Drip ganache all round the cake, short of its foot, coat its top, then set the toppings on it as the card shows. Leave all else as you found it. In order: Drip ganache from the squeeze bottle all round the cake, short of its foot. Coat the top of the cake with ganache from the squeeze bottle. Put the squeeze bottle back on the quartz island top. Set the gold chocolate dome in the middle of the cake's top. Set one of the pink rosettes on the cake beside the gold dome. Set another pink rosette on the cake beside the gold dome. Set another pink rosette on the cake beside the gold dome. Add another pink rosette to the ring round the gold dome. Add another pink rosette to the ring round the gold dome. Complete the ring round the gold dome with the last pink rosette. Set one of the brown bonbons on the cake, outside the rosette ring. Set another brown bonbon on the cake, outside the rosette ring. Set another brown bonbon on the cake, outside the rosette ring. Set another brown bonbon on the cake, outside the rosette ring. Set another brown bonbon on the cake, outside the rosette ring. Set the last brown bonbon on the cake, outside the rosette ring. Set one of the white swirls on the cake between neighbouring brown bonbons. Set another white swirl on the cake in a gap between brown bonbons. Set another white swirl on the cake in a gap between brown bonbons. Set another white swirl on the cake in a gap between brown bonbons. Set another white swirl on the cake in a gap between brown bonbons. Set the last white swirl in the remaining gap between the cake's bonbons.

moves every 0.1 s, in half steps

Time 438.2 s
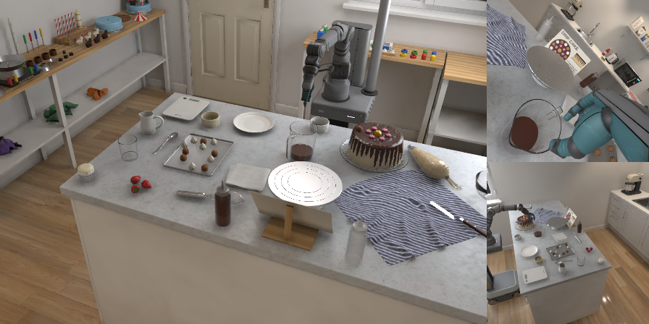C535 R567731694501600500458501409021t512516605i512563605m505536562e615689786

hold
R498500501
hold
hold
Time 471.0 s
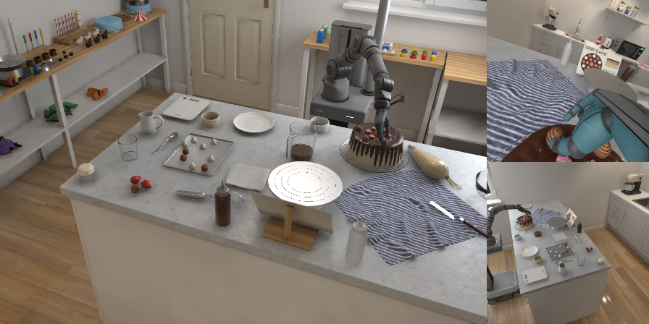C535 R646753663532591472435500424019t512517604i513562605m506537554e638698775

R409426536507496506500m500499506
R385438547509494509500m500500505
R374448552509492511500
R367458555511492515500
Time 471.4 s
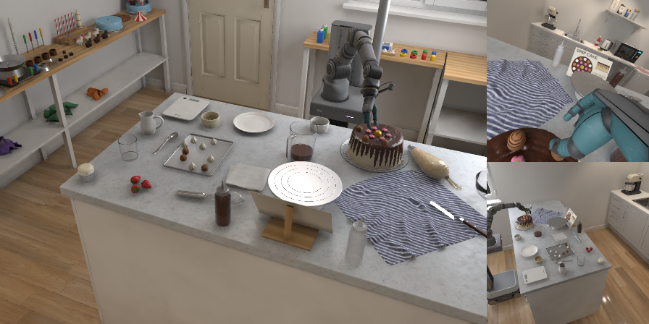C535 R630742669529593476437500423020t512516604i513562605m506536561e631692781

R365464556514490516500
R365470556514490518500
R364472554514490518500
R365476556515490519500
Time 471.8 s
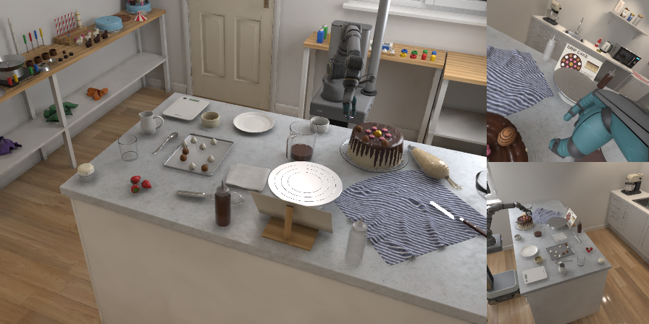C535 R609737678521596484441500419020t512516604i513562605m506536562e624688786

R365478556515488519500
R363480557513488520500
R362480555513490518500
R362482555511490519500
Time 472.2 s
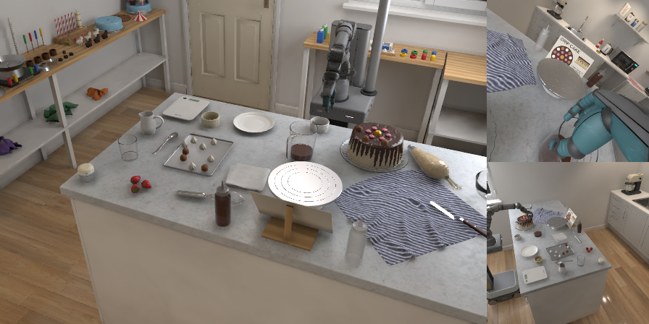C535 R588734687512599492446500416020t512516604i513562605m506536562e618687789

R365482556510490517500
R369486554509492516500
R378488550508494514500
R398490541507496510500
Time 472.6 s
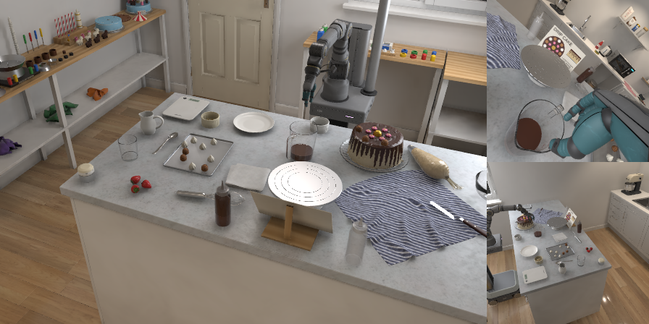C535 R567732695503600498450500413020t512516604i513562605m506536562e613687790

R422494532505496506500
R452496521
R474498511
R489498505501500502500
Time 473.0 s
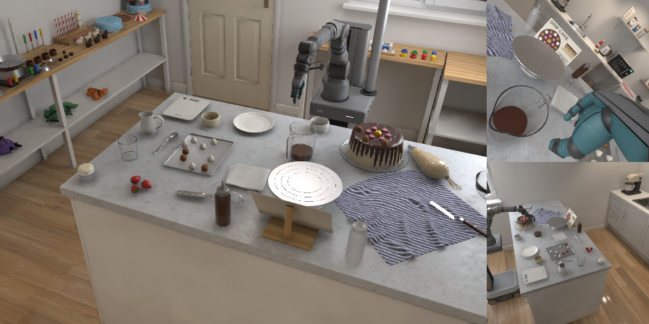C535 R557731700501600500452500412020t512516604i513562605m506536562e610688789

hold
hold
hold
hold
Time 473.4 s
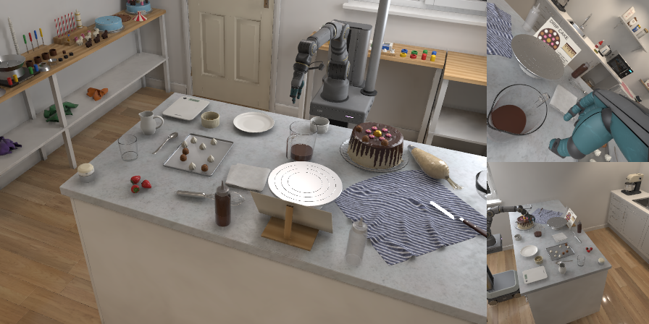C535 R557731700500600500452500413020t512516604i513562605m506536562e610688789

hold
R499500498
R501500497
hold
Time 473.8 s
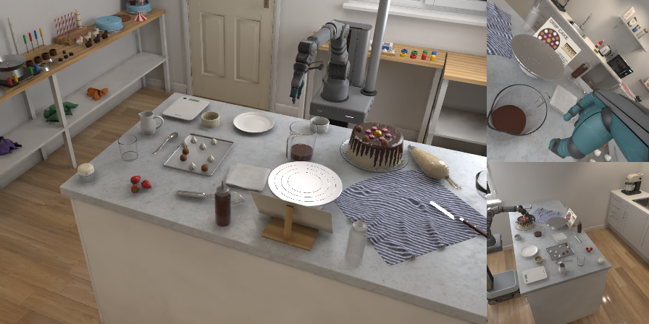C535 R557731700500600500451500413020t512516604i513562605m506536562e610688789

hold
hold
hold
B500499500
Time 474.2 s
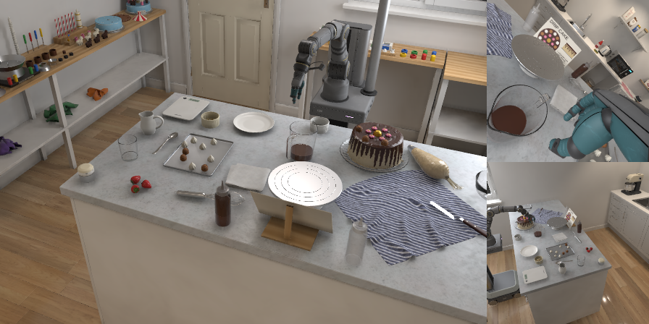C535 R557731700500600500451500413020t512516604i513562605m506536562e610688789

B499496501
B497492503
B496487505
B495483507
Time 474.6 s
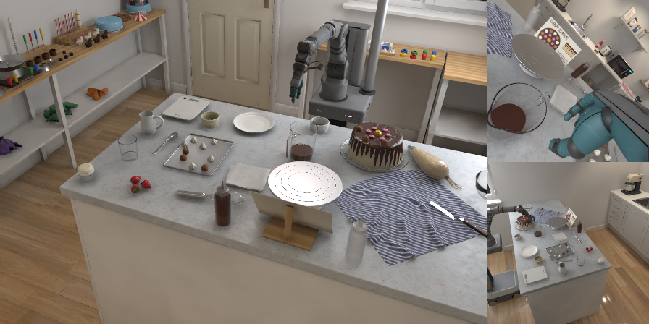C535 R556731701500600500452500412020t512516604i513562605m506536562e608688791

B494478508
B492474509
B491470511
B490466513
